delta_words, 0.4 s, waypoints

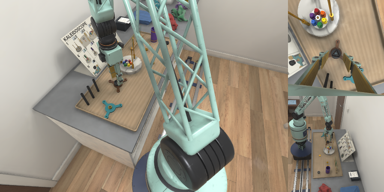R -174 650 597, 0 100 0, 61 0 -79, 66. Base. Camera 718, 0 82 57, 100 0 0

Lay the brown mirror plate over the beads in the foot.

R down 26 tipaway 0 B500500500
